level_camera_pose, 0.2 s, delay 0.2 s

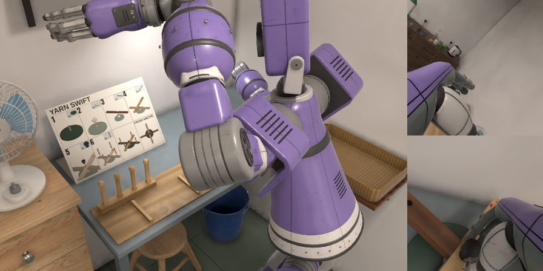R 254 918 1535, 0 100 0, 99 0 16, 25, tips 15 26 124, 24 67 126, 6 66 125, -11 43 56. L -236 229 736, -76 20 62, 62 -6 78, 96, tips 15 12 123, 21 -106 124, 4 -106 125, -13 -107 122. Base. Camera 1014, 0 57 82, 100 0 0
R564729634500600500599500516025t500500500i500500500m500500500r500500500 L441557434424520562562494578096t500500500i500500500m500500500r500500500 B500500500

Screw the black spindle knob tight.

R564730634500600500587500550029t500499500i500503500m500503500
